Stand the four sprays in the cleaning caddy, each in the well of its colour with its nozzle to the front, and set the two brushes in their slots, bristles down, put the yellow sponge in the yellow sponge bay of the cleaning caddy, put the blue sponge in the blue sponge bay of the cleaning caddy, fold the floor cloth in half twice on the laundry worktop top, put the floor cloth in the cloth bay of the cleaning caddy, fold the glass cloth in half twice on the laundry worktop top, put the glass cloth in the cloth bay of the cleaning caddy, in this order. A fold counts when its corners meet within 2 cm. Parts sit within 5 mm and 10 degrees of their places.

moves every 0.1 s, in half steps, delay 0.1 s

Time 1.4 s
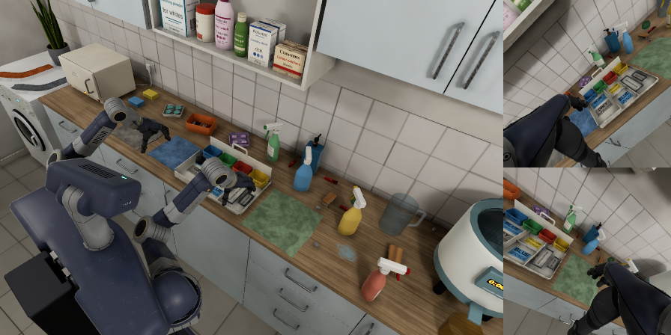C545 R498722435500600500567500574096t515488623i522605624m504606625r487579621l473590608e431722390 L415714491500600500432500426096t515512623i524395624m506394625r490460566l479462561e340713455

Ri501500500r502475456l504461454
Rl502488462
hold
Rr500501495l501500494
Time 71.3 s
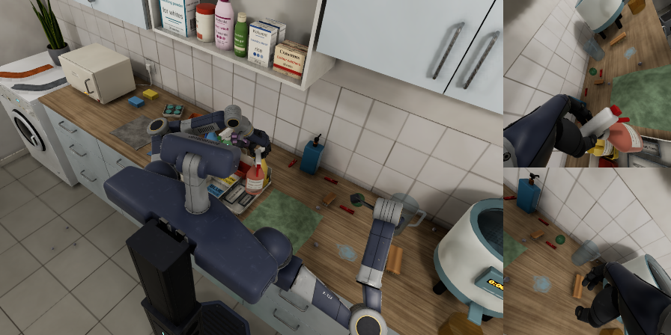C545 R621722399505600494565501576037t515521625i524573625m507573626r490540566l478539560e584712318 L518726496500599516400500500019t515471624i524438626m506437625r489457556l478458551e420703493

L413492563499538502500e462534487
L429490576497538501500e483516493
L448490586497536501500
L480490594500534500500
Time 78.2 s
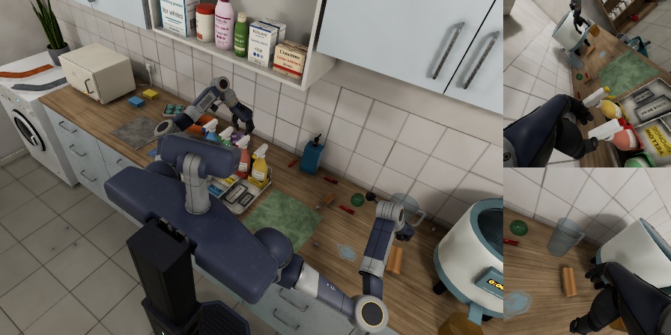C545 R640740404501600495591502541082t515498625i524595626m506595625r490540566l478539560e589718328 L503727536506599513411499545030t515477625i524432626m507432625r490457556l478458551e428704495

R554554517504548497500 L439482486493454501500r500500504e425506483
R554556517503548499500 L439490486491454500500r500500504l501501503e427504480
R555560515503548499500 L440494485491454500500r500500502l501501503e429506476
R555564515504548497500 L441498483491456500500r500500502e432506474
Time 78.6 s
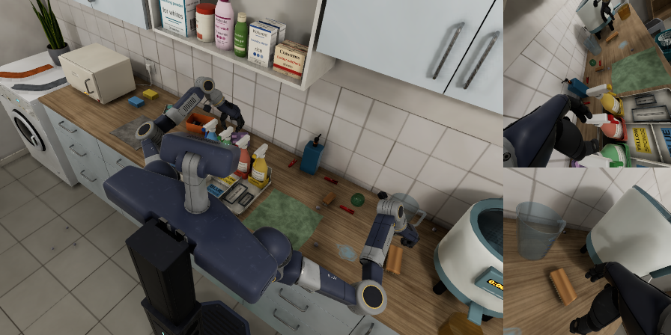C545 R654755409499600497600501502082t515498625i524596626m506596625r490540566l478539560e592720339 L488722533501600508400500506038t515480625i524427626m507427625r490459563l478461556e411705491

R553566514504546497500 L439496484494456499500r500500502l500500502
R547572513502544496500 L434496484494454499500
R539574511502540496500 L432496483492458498500r500501501
R524562506502528496500 L442498486495468497500l501500501
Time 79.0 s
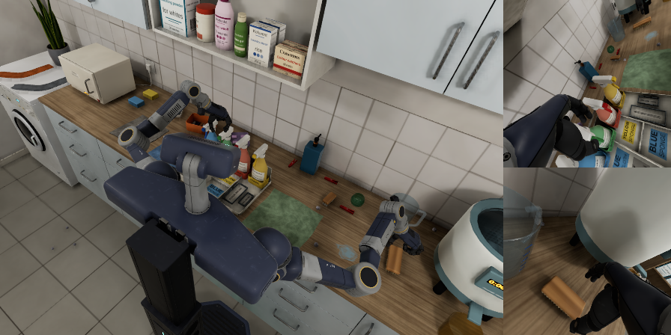C545 R665770412499600499595501468082t515498625i524596626m506596625r490540566l478539560e594724354 L475722530499600503404500472038t515480625i524427626m507427625r490459565l478461559e396706484

R511542501501518498500 L459498488496478498500
R503522499 L478498491
hold
L498500499500500500500
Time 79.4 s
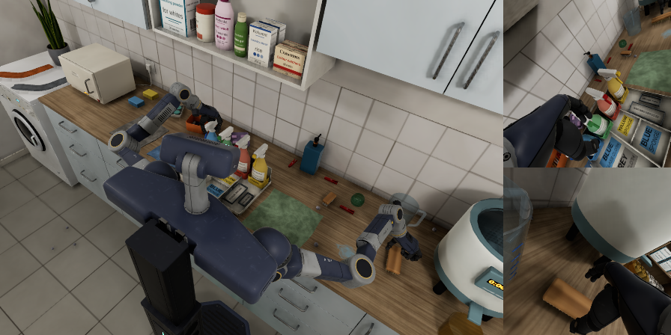C545 R668778413500600500591500458082t515498625i524596626m506596625r490540566l478539560e593727363 L467721528501600501409501459038t515480625i524427626m507427625r490460566l479461559e389708478

hold
hold
L499498497
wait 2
R498514499t500502500i500496500m500495501
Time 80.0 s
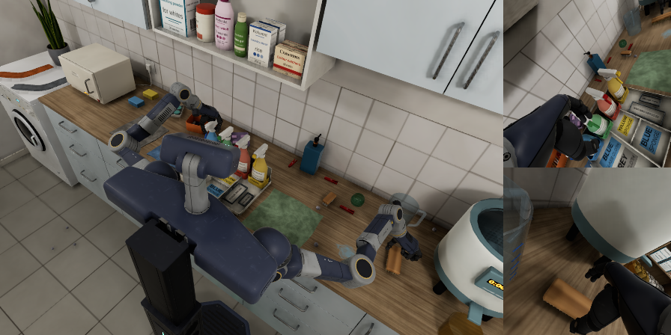C545 R668778413500600500591500458082t515498625i524596626m506596625r490540566l478539560e593727363 L468722528501600500409501459038t515480625i524427626m507427625r490460566l479461559e389708478

R496528500501502498500t500503500
R496538500i500496500m500495500
R498542499t500502500i500496500m500496500e495510509
R499538497t500502500i500496500m500495500
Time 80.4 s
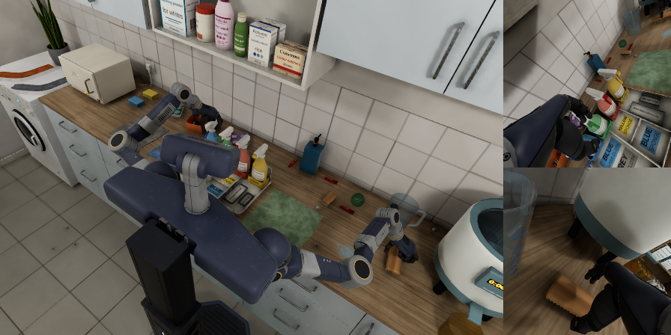C545 R668785413500600500590500457074t515501625i523591626m506590626r490540566l478539560e592729363 L468722528501600500409501459038t515480625i524427626m507427625r490460566l479461559e389708478

R499530497i500496500m500495500
R498518499t500502500i500496500m500495500
Rt500502500i500496500m500495500
Ri500495500m500495500
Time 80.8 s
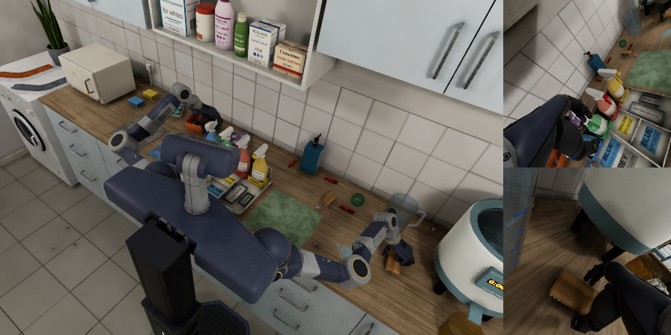C545 R668791413500600500590500457067t515503625i523586625m506584626r490540566l478539560e591731365 L468722528501600500409501459038t515480625i524427626m507427625r490460566l479461559e389708478

Rt500502500i500495500m500495500
Rt500502500i500495500m500494500
Ri500495500m500499500
Rt500502500i500495500
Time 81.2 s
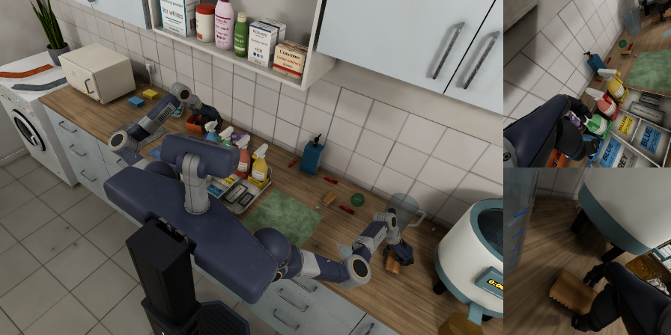C545 R668791413500600500590500457059t515506625i523580625m506578626r490540566l478539560e591731365 L468722528501600500409501459038t515480625i524427626m507427625r490460566l479461559e389708478

Rt500502500i500495500
Rt500503500i500495500
R498496499i500501500
R498486499t500499500
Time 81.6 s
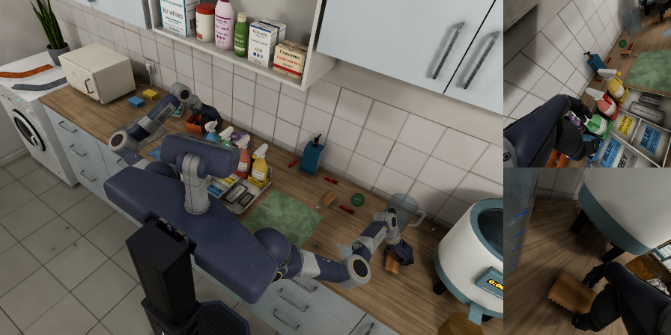C545 R668791413500600500590500457055t515507625i524575626m506580626r490540566l478539560e591731365 L468722528501600500409501459038t515480625i524427626m507427625r490460566l479461559e389708478

R498474499t500505499i500496499m500496499l501500499
R497468496t500512499i500492499m500493498r500500497l501500497
R497472496t501517499i499489499m500491498
R499482497t501517498i499489498m500490498r500500497
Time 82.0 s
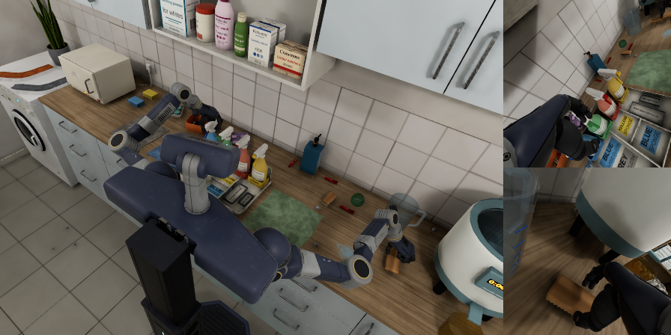C545 R668786414501600500590500457043t515515624i524571625m506575624r490540564l479539558e592730364 L468722528501600500409501459038t515480625i524427626m507427625r490460566l479461559e389708478

Rt499503500i500497500m500497501r500500502l500500502
Rt499501501i501499501m500498502r500500503
Rt499500501i501500502m500498502
Rt500503501i500498501m500496501
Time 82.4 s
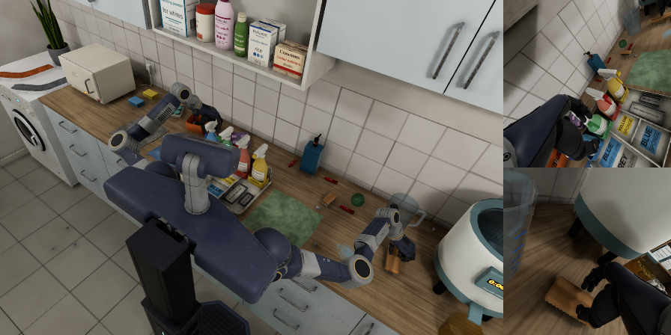C545 R668784414500600500590500457029t515523624i523566625m506570625r490540565l479539559e592729363 L468722528501600500409501459038t515480625i524427626m507427625r490460566l479461559e389708478

Rt500505500i500495500m500495500
Rt500505500i500494500m500494500
Rt500506500i500494500m500494500
Rt500505500i500495500m500494500
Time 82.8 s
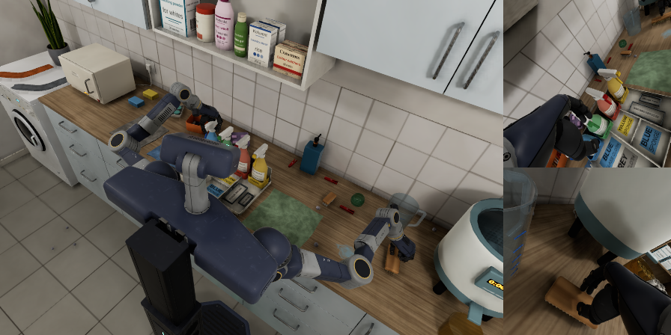C545 R668784414500600500590500457018t515528625i524560626m506563626r490540566l479539559e592729363 L468721528501600500409501459038t515480625i524427626m507427625r490460566l479461559e389708478

Rt500505500i500494500m500494500
Rt500505500i500494500m500494500
Rt500505500i500494500m500494500
Ri500497500m500497500
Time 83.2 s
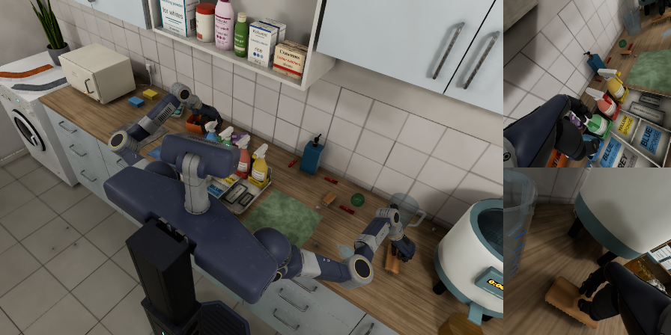C545 R668784414500600500590500457005t515534625i524554626m506556626r490540566l479539559e592729363 L468722528501600500409501459038t515480625i524427626m507427625r490460566l479461559e389708478

R497490496t500492499i500513500m500511499
R497476496t499483500i501522501m500515499
R499470497500498500500t500475500i501526500m500527500
R498474499t500473500i499524500m500528501
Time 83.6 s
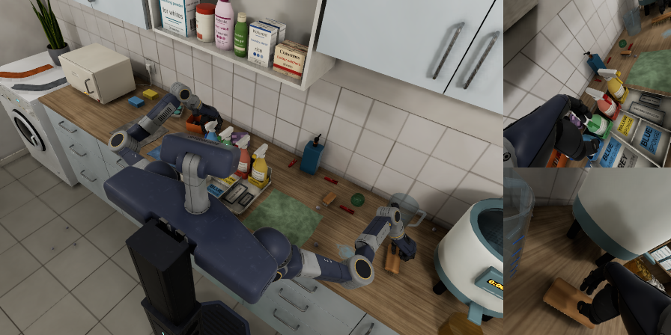C545 R668781413501600500590500457025t515526624i524567627m506565625r490540566l479539559e593728363 L468722528501600500409501459038t515480625i524427626m507427625r490460566l479461559e389708478

R496484498t500476500i499524499m500523501
Rm500516500
Ri500510499m500508499
hold
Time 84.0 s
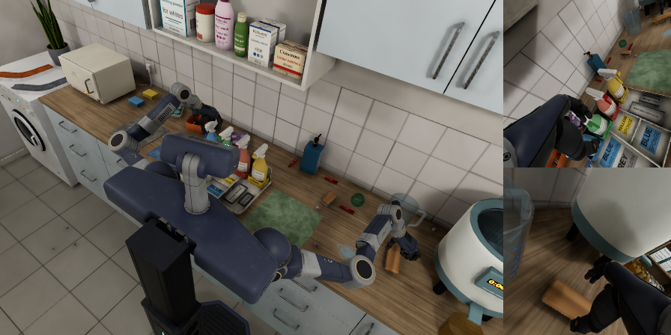C545 R668778413500600500591500458079t515499625i524594626m506593626r490540566l479539559e593727362 L468722528501600500409501459038t515480625i524427626m507427625r490460566l479461559e389708478

hold
R497512501t500504500i500496500m500495500
R494528503499502502500
R492538503i500496500m500495500
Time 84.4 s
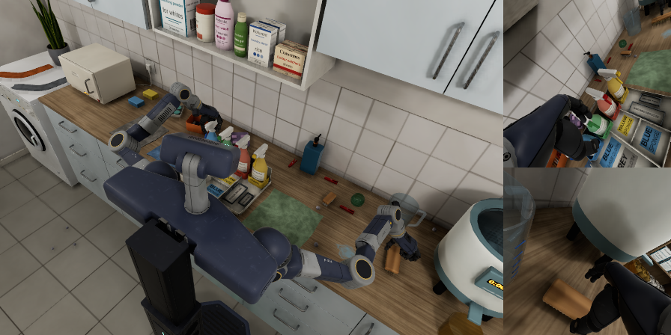C545 R667780414500600500591500458078t515500625i524593626m506593625r490540566l479539559e593728362 L468721528501600500409501459038t515480625i524427626m507427625r490460566l479461559e389708478

R496542500t500503500i500496500m500495500
R498538499t500503500i500496500m500495500e495508506
R496532498t500503500i500496500m500495500
R499516497t500503500i500496500m500495500
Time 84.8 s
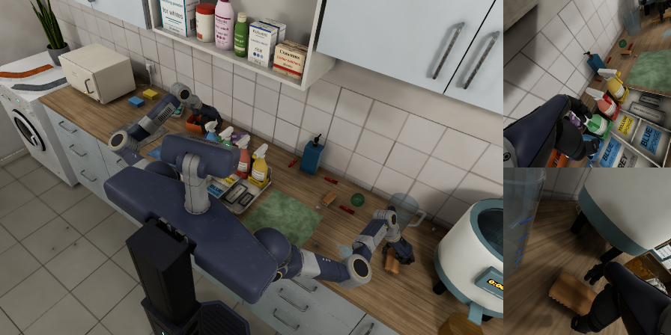C545 R667789414499600500590500457069t515504625i524588626m506587625r490540566l479539559e592731364 L468722528501600500409501459038t515480625i524427626m507427625r490460566l479461559e389708478

Rt500503500i500496500m500495500
R498498499t500503500i500496500m500495500
Rt500503500i500496500m500495500
Rt500503500i500496500m500495500
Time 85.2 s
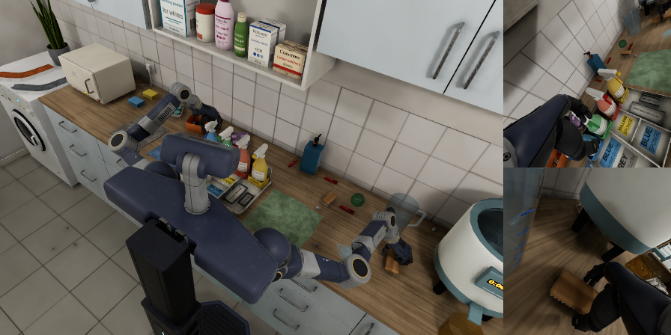C545 R667791414500600500590500457060t515507625i524584626m506581625r490540566l479539559e591731365 L468721528501600500409501459038t515480625i524427626m507427625r490460566l479461559e389708478

Rt500504500i500495500m500501500
Rt500504500i500495500m500502500
Rt500504500i500495500
Rt500499500i500495500
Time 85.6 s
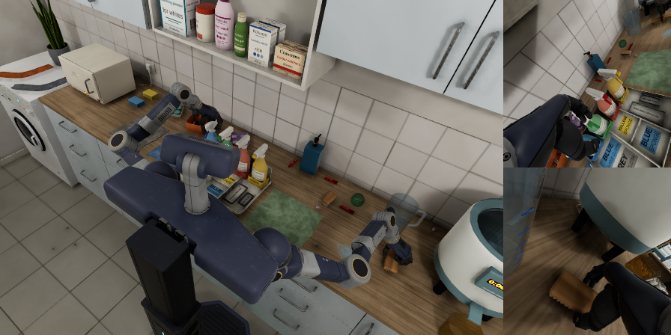C545 R667791414499600500590500457054t515510625i524578626m506581625r490540566l479539559e591731365 L468722528501600500409501459038t515480625i524427626m507427625r490460566l479461559e389708478

R499496497t500505499i500497499m500496499
R499486497t501512499i499495499m500493499r500500497l500500498
R498474499t501520498i499493499m500491498l501500497
R498468499t501517498i499492499r500500497
R499468497t501518498i499489499m500491499r500500497l501501497
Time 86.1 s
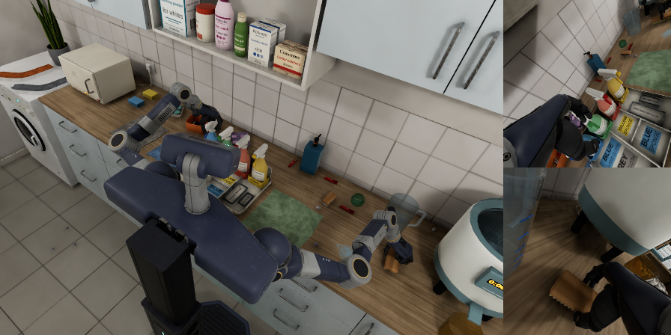C545 R667788414500600500590500457050t515512624i523578625m506578625r490540564l479539558e592730364 L468722528501600500409501459038t515480625i524427626m507427625r490460566l479461559e389708478

R499480497m500491498r500500497
Rl500500498
Rr500500497l500500498
hold
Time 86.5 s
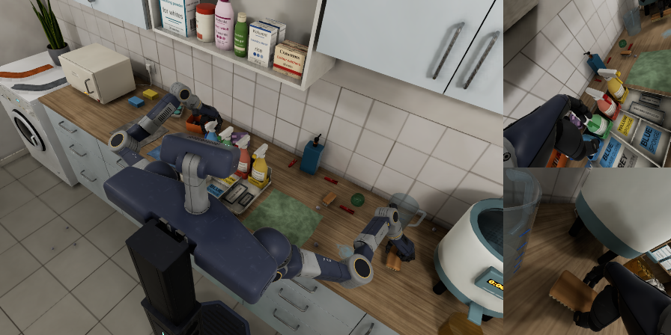C545 R667784414500600500590500457050t515512624i523577626m506577625r490540561l479540555e592729364 L468721528501600500409501459038t515480625i524427626m507427625r490460566l479461559e389708478

Rr500501497l500501498
hold
hold
R484490505500496500500r500501499l500501499
R466482514500488500500
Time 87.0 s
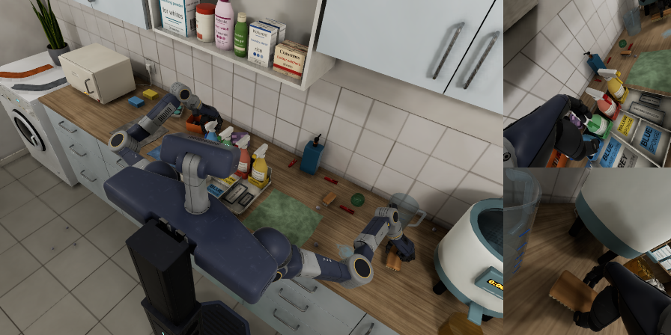C545 R666784414499600500591500458050t515512625i523577626m506577625r490541557l479540552e592729364 L468722528501600500409501459038t515480625i524427626m507427625r490460566l479461559e389708478

R440480528500478500500
R417484538500470500500r499501499l500501499e497510467
R399488546500460500500e495512466
R389490553502454501500e494514472
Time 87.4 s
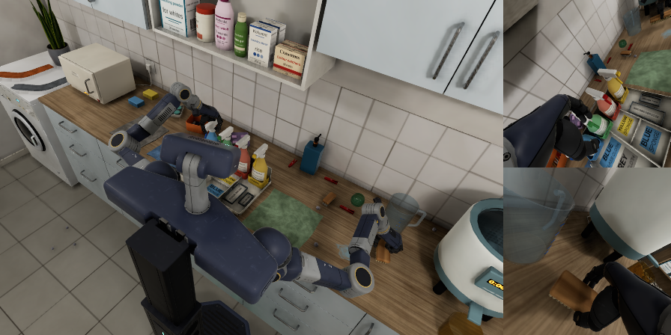C545 R652781421500600499597500475050t515512625i523577626m506577625r490542556l478542551e592731357 L468721528501600500409501459038t515480625i524427626m507427625r490460566l479461559e389708478

R389492553501452503500e494514481
R395494549499452502500e495512488
R399494546499450502500e497508494
R402494546499450502500e497506496
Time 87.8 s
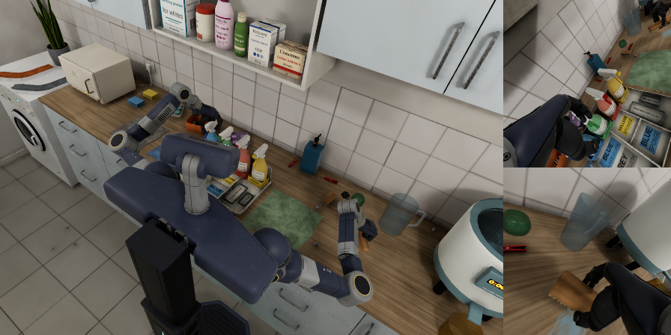C545 R629779433500600499599500512050t515512625i523577626m506577625r490542556l478542551e590734352 L468722528501600500409501459038t515480625i524427626m507427625r490460566l479461559e389708478

R405496543500450500500e497504501
R408496542500452500500e500502504
R412496540499452502500e501500512
R412494540499450502500e502500510
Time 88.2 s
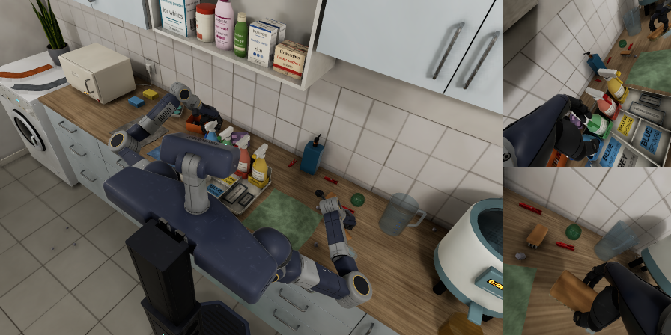C545 R608779443501600499588500548050t515512625i523577626m506577625r490542556l478542551e590735352 L468722528501600500409501459038t515480625i524427626m507427625r490460566l479461559e389708478

R413496538500450500500e503494515
R413496536502452501500e503496515
R415494537502452501500e501498523
R415496537500452500500e503494529
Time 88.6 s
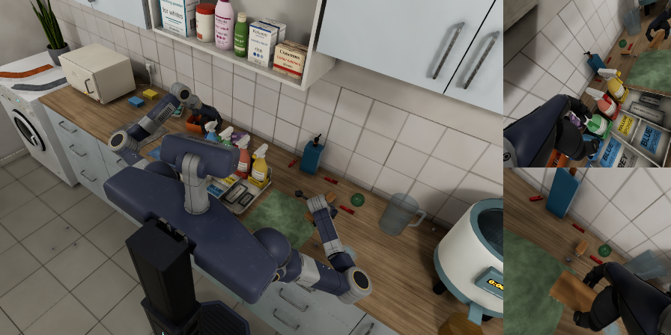C545 R589778452501600499564500577050t515512625i523577626m506577625r490542556l478542551e591734355 L467722528501600500409501459038t515480625i524427626m507427625r490460566l479461559e389708478

R415496537500450500500e503492533
R415496537500450500500e503492538
R413496536500452500500e500494543
R413496536500452500500e498492546
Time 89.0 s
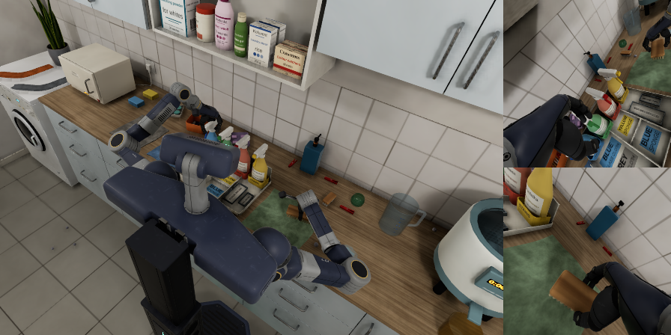C545 R570777461502600499531501595050t515512625i523577626m506577625r490542556l478542551e591733362 L467722528501600500409501459038t515480625i524427626m507427625r490460566l479461559e389708478

R413496536502452501500e496490550
R413496536502452501500e494490555
R411498537500452500500e490490562
R410498539500452500500e484490569
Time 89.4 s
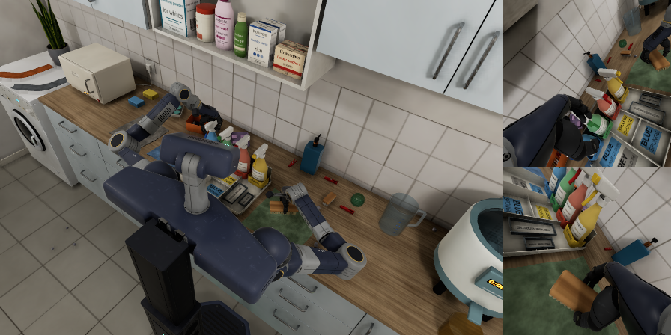C545 R553777468503600500499501600050t515512625i523577626m506577625r490542556l478542551e590730373 L467722528501600500409501459038t515480625i524427626m507427625r490460566l479461559e389708478

R407498539500452500500e478490572
R404498542502452501500e470494575
R401500543502450501500e461498579
R397504546500452500500e449500584
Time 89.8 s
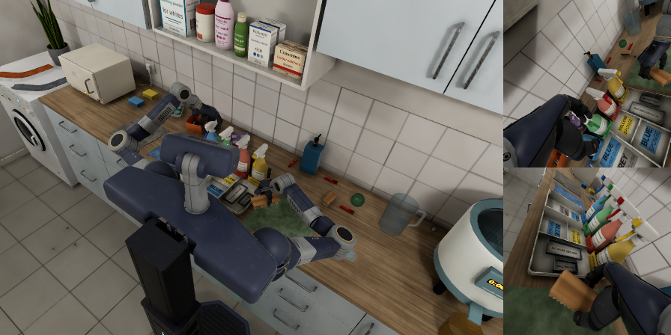C545 R530777479503600500458501591050t515512625i523577626m506577625r490542556l478542551e586728389 L467722528501600500409501459038t515480625i524427626m507427625r490460566l479461559e389708478

R393506550500452500500e436502588
R393508554502454501500e425502587
R403512556502460501500e418504579
R420516553502466501500e417502567
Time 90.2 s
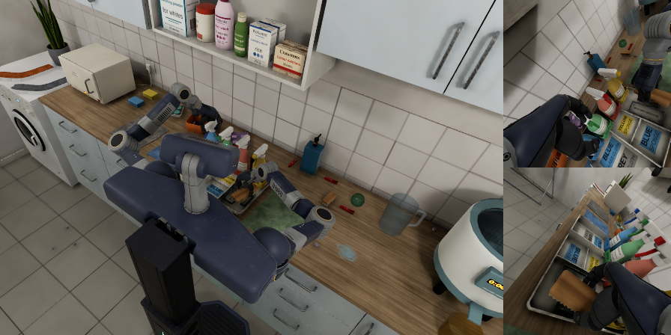C545 R506779492503600501428502570050t515512625i523577626m506577625r490542556l478542551e572728409 L467722528501600500409501459038t515480625i524427626m507427625r490460566l479461559e389708478

R452518545502476501500
R482516534503486499500
R499510515503494499500
R504500502502498501500
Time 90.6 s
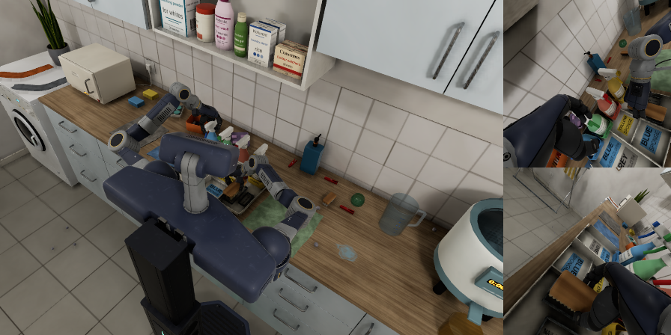C545 R497783501503600502418502557050t515512625i523577626m506577625r490542556l478542551e557728420 L467722528501600500409501459038t515480625i524427626m507427625r490460566l479461559e389708478

hold
R502498496
hold
hold
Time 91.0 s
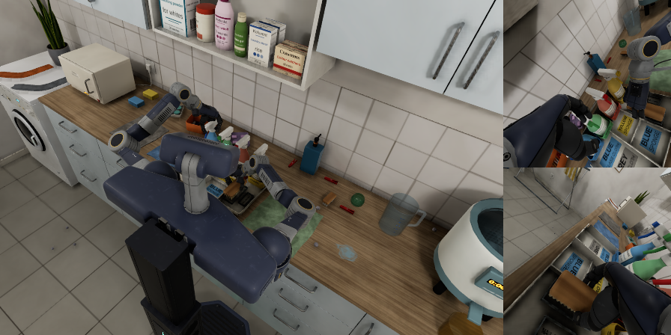C545 R497783502502600502418501557050t515512625i523577626m506577625r490542556l478542551e557729420 L467722528501600500409501459038t515480625i524427626m507427625r490460566l479461559e389708478

hold
hold
R505498496 L500498496
hold
hold
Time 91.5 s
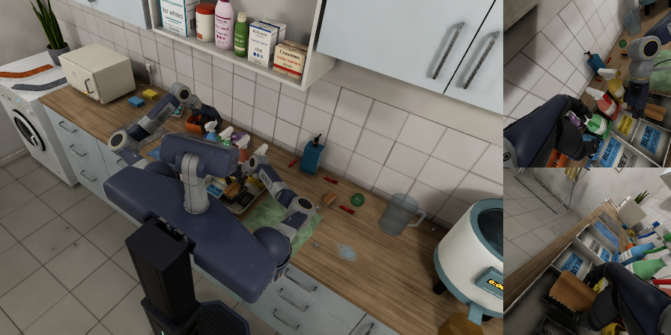C545 R497783502502600502418501557050t515512625i523577626m506577625r490542556l478542551e557729420 L467722528501600500409501459038t515480625i524427626m507427625r490460566l479461559e389708478

R499496497
hold
R500498496
R502506496499500502500
R504516497500500504500
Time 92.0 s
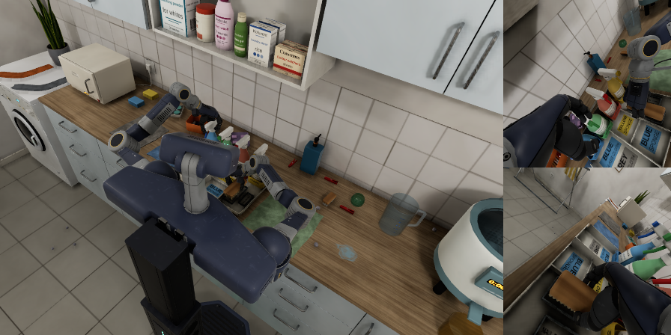C545 R497783501502600502418501557050t515512625i523577626m506577625r490542556l478542551e557729420 L467722528501600500409501459038t515480625i524427626m507427625r490460566l479461559e389708478

R501518498
R501518498
R499516497
R500514496
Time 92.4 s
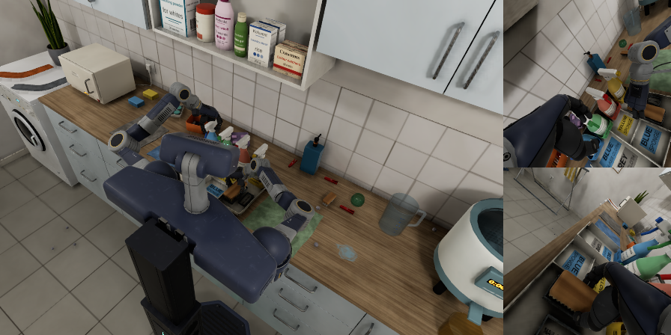C545 R498788502500600502418499557050t515512625i523577626m506577625r490542556l478542551e556732420 L467722528501600500409501459038t515480625i524427626m507427625r490460566l479461559e389708478

R500506496
hold
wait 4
Rt501514499i500492499m499494499r500501500
Rt500505500i500497500m500498500
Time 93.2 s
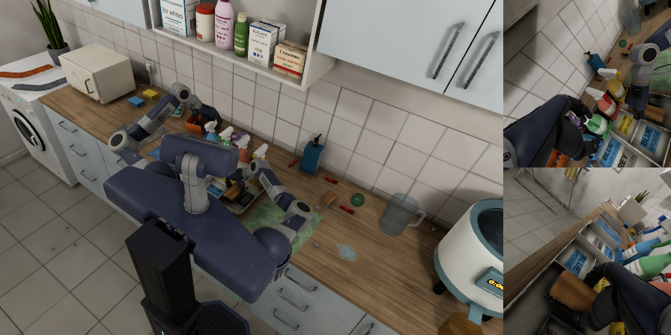C545 R498789502500600502418499557050t515512625i523577626m506577625r490542556l478542551e556733419 L467722528501600500409501459038t515480625i524427626m507427625r490460566l479461559e389708478

Rt500499500i500501500m500501500r500499500
Rt500498500i500502500m500502500r500499500
Rt500497500i500504500m500503500
Rt500497500i500504500m500504500
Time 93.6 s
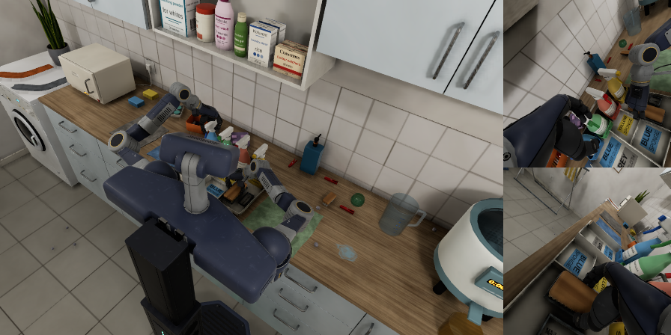C545 R498789502500600502418499557054t515510625i524579626m506579625r490542556l478542551e556733419 L467722528501600500409501459038t515480625i524427626m507427625r490460566l479461559e389708478

hold
Rt500501500i500503500m500503500r500498502l500499501
Rr500499506l501498505
R500484496r500499505l500498504
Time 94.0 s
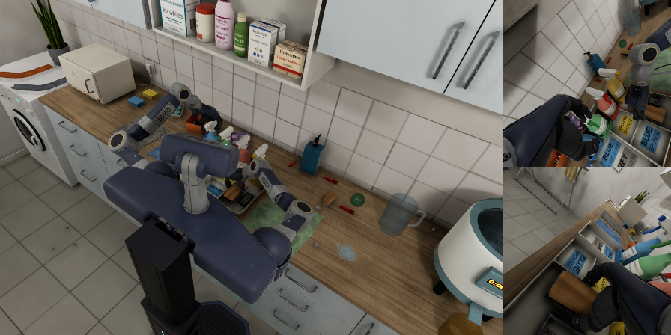C545 R498789502500600502418499557060t515508625i524582626m506582625r490541556l478542551e556733419 L467722528501600500409501459038t515480625i524427626m507427625r490460566l479461559e389708478

R496468491r500500504l501498506
R485458476t500501500r500500502
R476456460r500500502l501499504e520482497
R476466460r500500502e517482498
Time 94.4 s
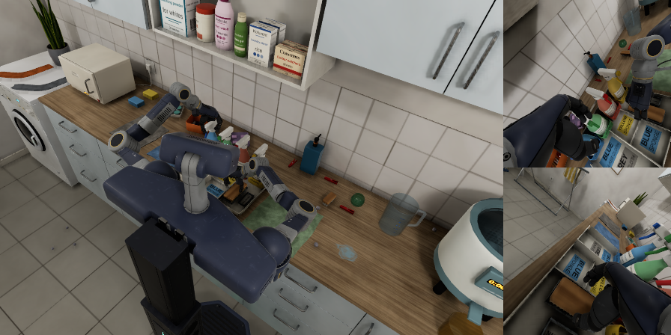C545 R495783498500600502418499557059t515509625i524584626m506583625r490540563l479539558e558731419 L467722528501600500409501459038t515480625i524427626m507427625r490460566l479461559e389708478

R481478467r500500502
R490488481r500500502
Rr500500502
hold
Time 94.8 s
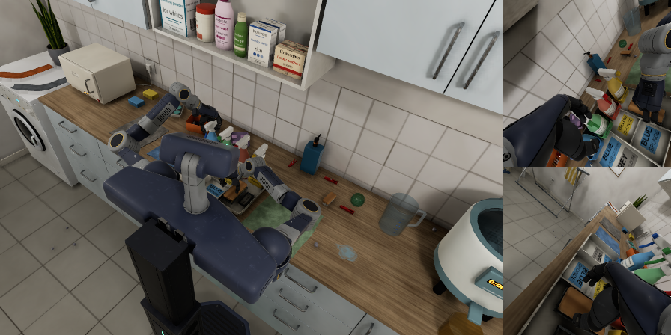C545 R492778493501600502418499557059t515510625i524584626m506583625r490540565l479539559e561728418 L467722528501600500409501459038t515480625i524427626m507427625r490460566l479461559e389708478

hold
R515496492500504500500t500495500i500505500m500506500
R534494486500510500500t500487500i500513500m500514500
R560492480500518500500t500481499i500520499m500521500
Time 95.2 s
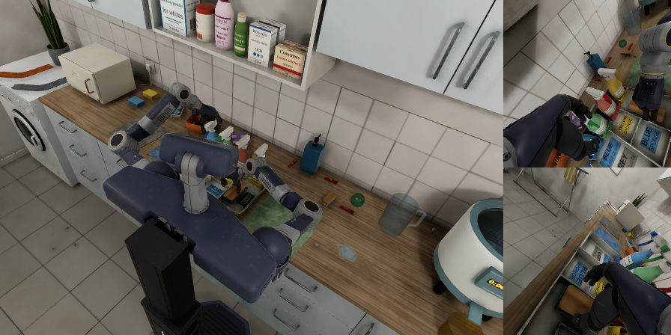C545 R494778493501600502419499559064t515508625i524586626m506586625r490540566l479539559e562728417 L467722528501600500409501459038t515480625i524427626m507427625r490460566l479461559e389708478

R584490478500526500500t500483498m500517500e554494456
R605488480500534500500i500509498e562488447
R614488485500542500500
R612492489500546500500
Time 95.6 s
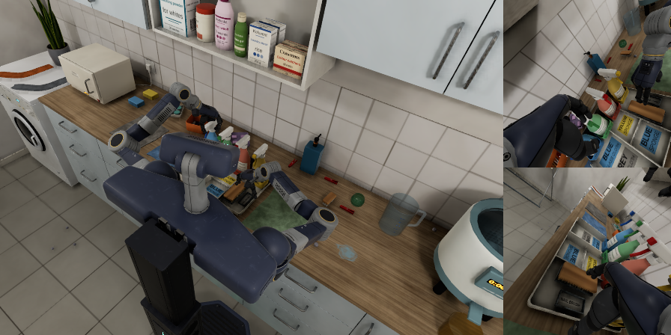C545 R514776489501600502434499576096t515489623i524604625m506606626r490540566l479539559e574727407 L467722528501600500409501459038t515480625i524427626m507427625r490460566l479461559e389708478

R607496493500546500500
R603498497498546499500e528496458
R599496500498546499500e524488467
R598496502500546500500e520490470
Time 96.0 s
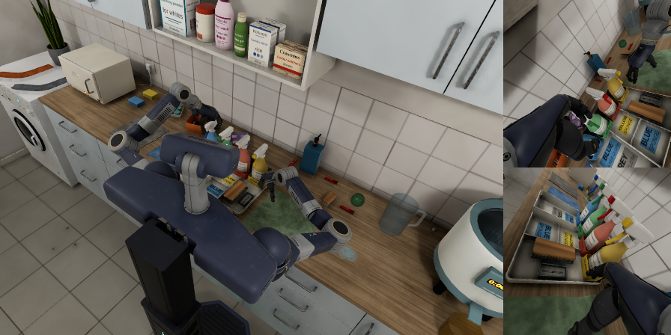C545 R537775488501600501465500594096t515488623i524603625m506606625r490540566l479539559e583727395 L467722528501600500409501459038t515480625i524427626m507427625r490460566l479461559e389708478

R598498502500546500500e516494474
R598498502500546500500e512492481
R597498504500546500500
R599498504500546500500
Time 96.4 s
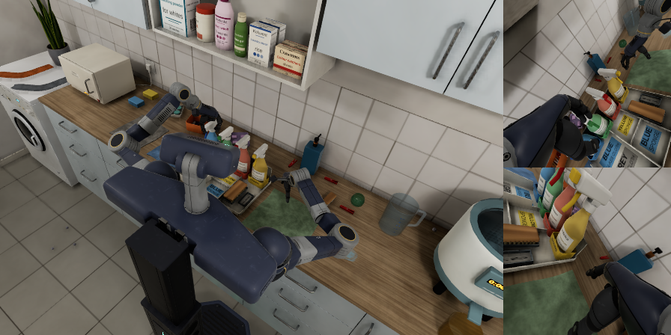C545 R559775489501600500500500600096t515488623i524603625m506606625r490540566l479539559e587725389 L467722528501600500409501459038t515480625i524427626m507427625r490460566l479461559e389708478

R599498504500546500500
R603496506501548498500
R606496508499546497500e498486512
R612498511500546500500e495484518
